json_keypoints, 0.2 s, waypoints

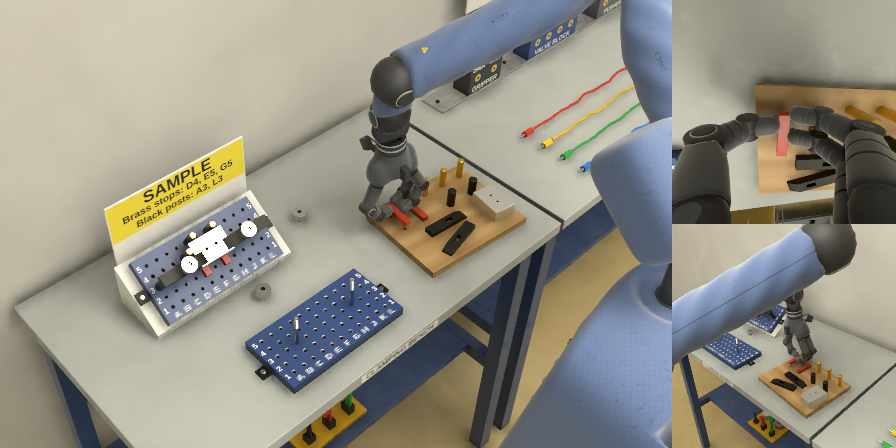R 725 -153 895, 0 -10 -100, -1 -100 10, 9, tips 0 -16 158, 15 15 159, -15 15 159. Base. Camera -259 766 2155, 57 -44 -70, -61 -79 1
{"arm": {"points": [725.5, -141.0, 1014.4, 725.6, -138.0, 893.6, 725.2, -167.1, 896.4], "thumb": [0.0, -16.3, 158.1], "index": [15.2, 15.4, 159.4], "middle": [-15.2, 15.4, 159.3]}, "base": [0.0, 0.0, 0.000]}

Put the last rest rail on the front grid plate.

{"arm": {"points": [719.8, -141.4, 1033.0, 724.7, -141.4, 912.7, 724.4, -161.4, 914.3], "thumb": [0.0, -9.8, 154.8], "index": [15.2, 11.0, 157.2], "middle": [-15.2, 10.9, 156.9]}}
